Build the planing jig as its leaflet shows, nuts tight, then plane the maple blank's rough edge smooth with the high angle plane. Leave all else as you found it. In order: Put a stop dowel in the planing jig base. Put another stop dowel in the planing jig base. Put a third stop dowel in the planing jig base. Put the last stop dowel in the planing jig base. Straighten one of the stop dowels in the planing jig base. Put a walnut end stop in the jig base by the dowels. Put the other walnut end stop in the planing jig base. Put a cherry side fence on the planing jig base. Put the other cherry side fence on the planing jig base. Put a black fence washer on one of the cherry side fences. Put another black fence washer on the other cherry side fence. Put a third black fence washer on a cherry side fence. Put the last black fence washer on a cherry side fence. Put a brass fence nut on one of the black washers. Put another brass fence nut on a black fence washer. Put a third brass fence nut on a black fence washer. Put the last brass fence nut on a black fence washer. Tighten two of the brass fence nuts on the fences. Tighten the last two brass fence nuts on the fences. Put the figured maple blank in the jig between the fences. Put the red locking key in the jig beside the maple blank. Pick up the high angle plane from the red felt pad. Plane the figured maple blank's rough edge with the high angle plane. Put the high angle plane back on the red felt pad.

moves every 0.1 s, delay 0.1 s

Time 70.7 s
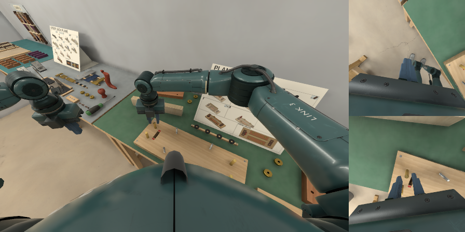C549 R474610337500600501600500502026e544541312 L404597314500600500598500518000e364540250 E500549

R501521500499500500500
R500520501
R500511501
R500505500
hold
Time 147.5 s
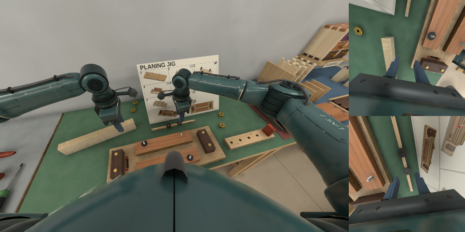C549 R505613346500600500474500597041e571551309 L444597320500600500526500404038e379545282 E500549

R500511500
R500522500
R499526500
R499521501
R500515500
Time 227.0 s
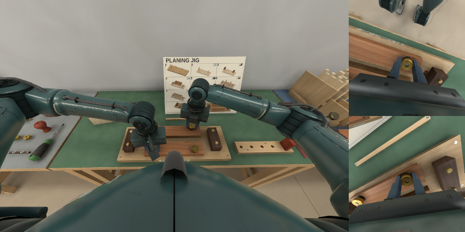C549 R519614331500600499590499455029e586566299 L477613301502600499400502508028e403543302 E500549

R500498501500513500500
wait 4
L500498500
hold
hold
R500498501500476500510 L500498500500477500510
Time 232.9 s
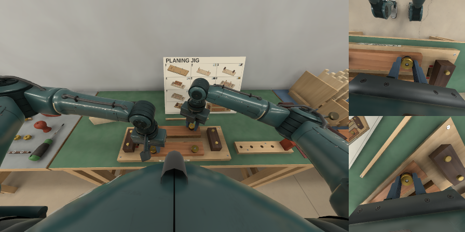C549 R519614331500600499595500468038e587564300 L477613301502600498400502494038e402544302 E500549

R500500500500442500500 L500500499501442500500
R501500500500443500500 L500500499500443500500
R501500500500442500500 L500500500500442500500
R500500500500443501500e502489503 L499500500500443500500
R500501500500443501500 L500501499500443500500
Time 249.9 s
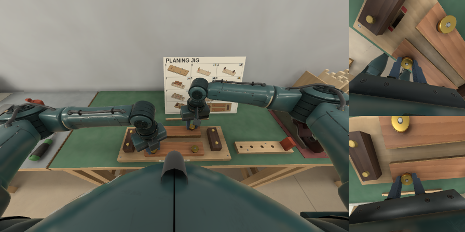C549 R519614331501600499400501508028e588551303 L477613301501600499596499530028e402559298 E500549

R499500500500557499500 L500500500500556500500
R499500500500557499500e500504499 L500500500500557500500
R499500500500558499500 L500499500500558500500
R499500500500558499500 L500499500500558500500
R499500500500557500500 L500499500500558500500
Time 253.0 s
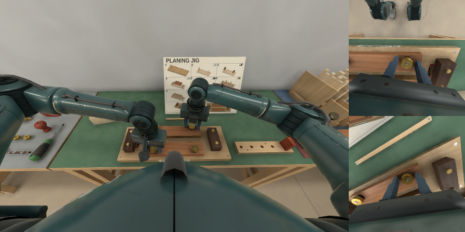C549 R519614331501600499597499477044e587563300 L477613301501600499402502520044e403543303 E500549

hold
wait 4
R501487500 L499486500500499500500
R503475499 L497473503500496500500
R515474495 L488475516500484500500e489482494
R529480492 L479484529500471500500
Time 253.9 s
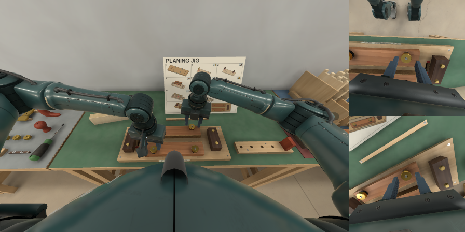C549 R522606330501600499597499476044e590560300 L475605304501600499400502509044e400538301 E500549

R539485490 L474490536500464500500
R543489489501500500500e539489477 L471493539500460500500
R544491487 L470494540500459501500
R542491488 L471494540500460501500
R538492490 L471494540501460500500
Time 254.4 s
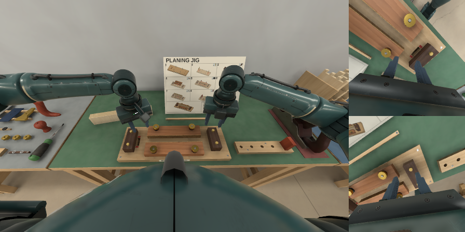C549 R544599324500600500597500476044e609554288 L460600325501600499419500441044e391536295 E500549

R531493492500500500500 L470494540501460500500e496495496
R517496495 L471494539500460500500
R506499498 L471494540501460501500
L471495540501460501500
L472494539501462500500
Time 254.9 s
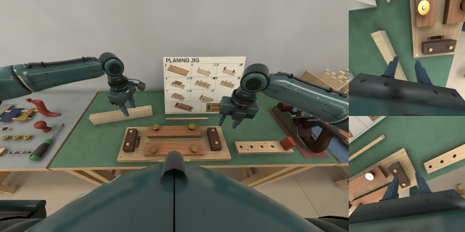C549 R553597322500600500597500476044e615552281 L444597347500600500483500402044e391535295 E500549

L476494534501466500500
L481496526501473500500e508496507
L490498514501485501500
L497499505
L500500500500500500500
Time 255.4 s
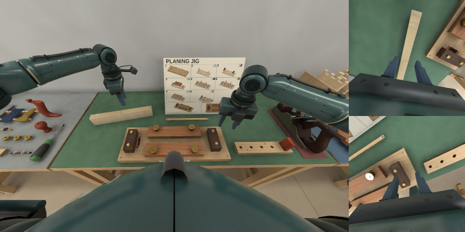C549 R553598322500600500597500476044e615552281 L436597359500600500523500403044e394535297 E500549

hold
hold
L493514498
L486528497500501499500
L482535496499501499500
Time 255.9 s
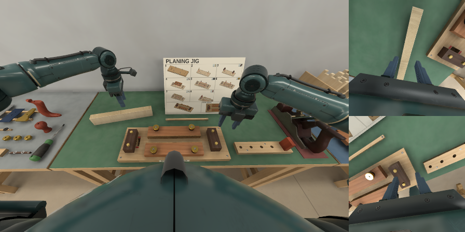C549 R553598322500600500597500476044e615552281 L433602358501600500522500402044e392537296 E500549

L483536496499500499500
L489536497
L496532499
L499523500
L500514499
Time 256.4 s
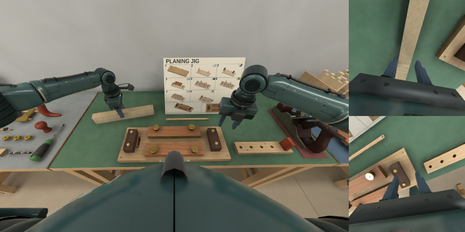C549 R553598322500600500597500476044e615552281 L428619357502600499522499403044e391545294 E500549

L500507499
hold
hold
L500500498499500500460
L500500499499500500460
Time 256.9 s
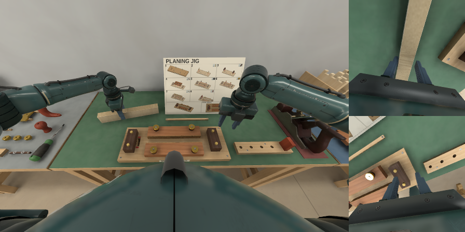C549 R553598322500600500597500476044e615552281 L428621357502600499522499402039e391546294 E500549

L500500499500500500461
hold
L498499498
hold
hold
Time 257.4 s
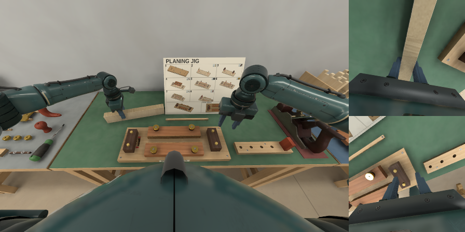C549 R553598322500600500597500476044e615552281 L428621357502600500523499403030e391546294 E500549

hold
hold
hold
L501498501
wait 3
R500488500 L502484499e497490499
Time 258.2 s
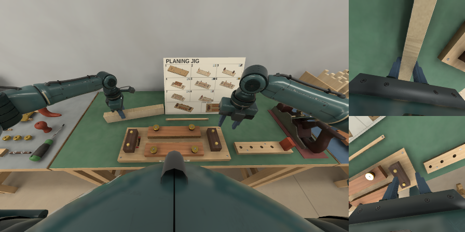C549 R553598322500600500597500476044e615552281 L428621357502600499522499402030e391546294 E500549

R500476500 L506470497500501500500e496483499
R500471499 L519466489500502499500
R500473500 L531471481500502499500
R500484500 L538474478500503499500
L541476476500504499500
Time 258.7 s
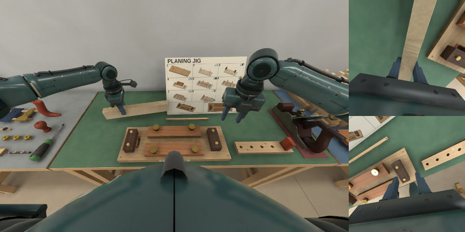C549 R552585322500600500597500476044e615548283 L438607351501600499520499402030e391538294 E500549

L541479476500504499500
Re500501500 L542481475500504499500e511490508
R500500500 L543484475500503499500e515490511
L545487474500504499500e517494512
L545491474500504499500e520495513
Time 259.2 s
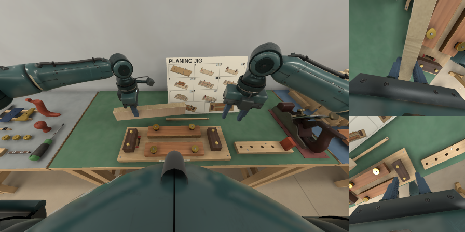C549 R552584322500600500597500476044e614547283 L461596337501600499513499401030e397533299 E500549

L544495474500504499500
L545498473500504499500
L545499474500504499500
L545504474500504499500
L542510475500504499500
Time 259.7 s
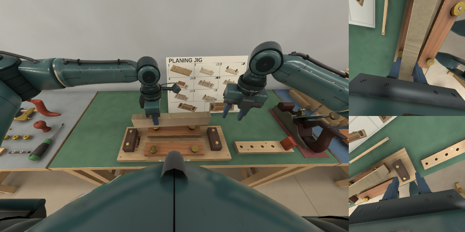C549 R552584322500600500597500476044e614547283 L485595323500600499505499400030e413533308 E500549

L531518482500503499500
L519523489e516509505
L508516496500501498500e505505501
L503507498e500504500
hold
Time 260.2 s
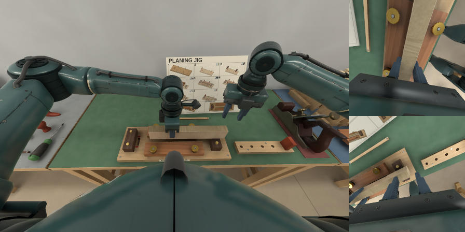C549 R552585322500600500597500476044e614548283 L497604315501600499501499400030e422537310 E500549

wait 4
L500499500
hold
L499500499
hold
hold
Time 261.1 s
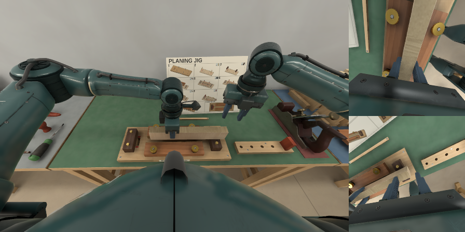C549 R552584322500600500597500476044e614548283 L497604315501600499501499400030e422538310 E500549

hold
L493490500
L483483499500500498500
L473488498
L467499498499500499500
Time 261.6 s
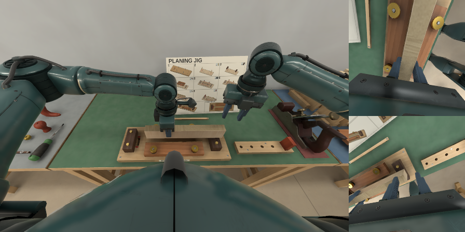C549 R552584322500600500597500476044e614548283 L490600315503600499501499400030e414536308 E500549

L472509499
L482514499499500499500
L491511499
L496504500
hold
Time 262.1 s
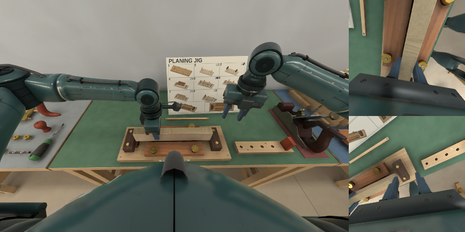C549 R552584322500600500597500476044e614548283 L480605314503600498501498400030e405538304 E500549

hold
hold
L500503501503500499500
L500507502505500499500
L500507500
L501504499501500500500
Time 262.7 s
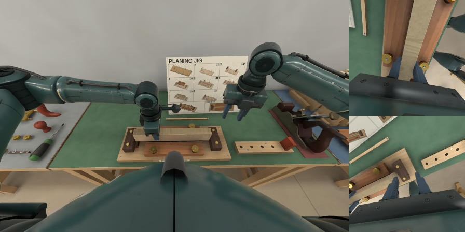C549 R552584322500600500597500476044e614548283 L480607315503600502501502400030e405539304 E500549

L501502498
L500501498498500499500
L500500499497500499500
L500501499496500499500
L500503500
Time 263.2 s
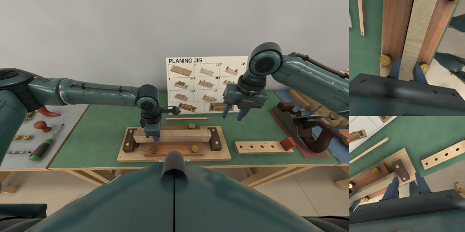C549 R552584322500600500597500476044e614548283 L480609314502600500501500400030e406540304 E500549

L500504500
hold
hold
hold
L501504500e503498501
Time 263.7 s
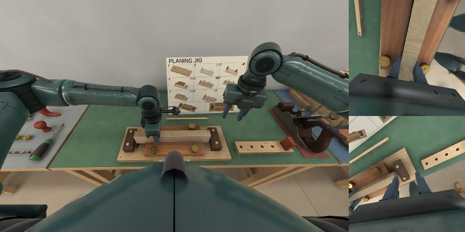C549 R552584322500600500597500476044e614548283 L480610315503600498501498400030e406541304 E500549

L501509500e504502501
L502509500
L504505501
L506502501
L506500500
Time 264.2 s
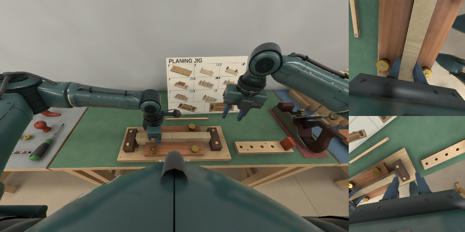C549 R552585322500600500597500476044e614548283 L482614315503600498501498400030e408542305 E500549

L504500499
L502500500499500499500
hold
hold
L502501499500500500514
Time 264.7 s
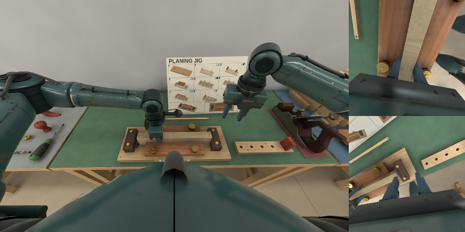C549 R553585322500600500597500476044e615548283 L483614315502600498501498400030e409543305 E500549

hold
R501500500
hold
hold
hold
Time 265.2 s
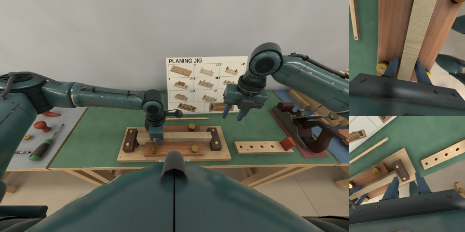C549 R553585322500600500597500476044e615548283 L483614315503600498501498400044e409543306 E500549

hold
R511500491 L500486500
R523500482 L502473500
R532500476 L511470500
R535500474 L522476499500500500510
R533501475 L534486500501500501500
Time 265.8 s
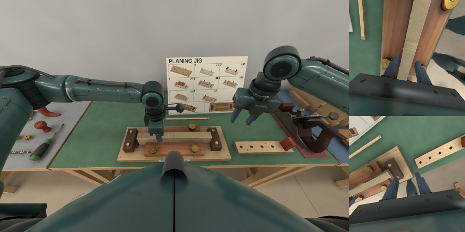C549 R563585314500600500597500476044e624545269 L486604315503600498501498400044e412538307 E500549

R527501479 L543495500e545495514
R516500488 L548499500501500501500
L547500500
R500500500 L546501500501500500500
L546500500
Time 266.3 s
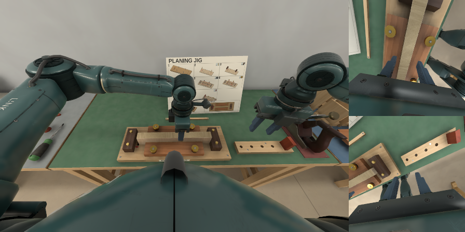C549 R573584307500600500597500476044e629542258 L510602314501600499502499400054e437537313 E500549

L543500500501501500500
L534500500
L519500500501500500500
hold
L500500500
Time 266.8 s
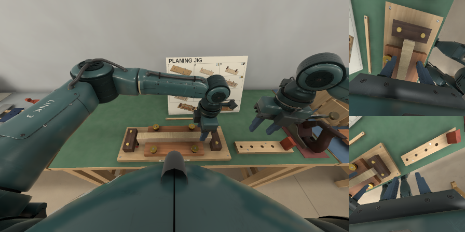C549 R573584307500600500597500476044e629542258 L527602314500600500501500400054e452538312 E500549

hold
hold
B500498500
B500495500
B500492500
B499489500
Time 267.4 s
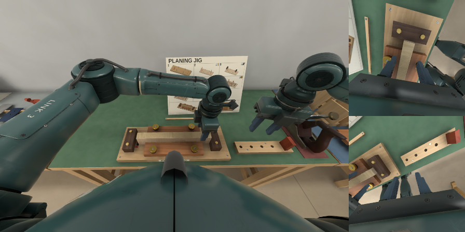C549 R573584307500600500597500476044e629542258 L527601314500600500501500400054e453538312 E500549

B499486500
B498482500
B498479500
B498476500
B499474500
